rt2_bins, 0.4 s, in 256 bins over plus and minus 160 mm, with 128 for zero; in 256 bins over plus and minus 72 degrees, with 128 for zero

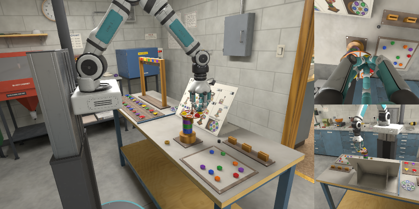R 549 -82 197, 0 0 -100, -57 -82 0, 7, tips 0 -12 146, 10 -3 146, 7 9 146, -7 9 146, -11 -4 146. Base. Camera 121 -896 535, 23 92 -32, 96 -26 -6

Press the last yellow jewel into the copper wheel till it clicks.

0 127 128 116 128 128 128 255 128 128 128 128 128 128 128 128 128 128 128 128 127 128 129 128 128 128
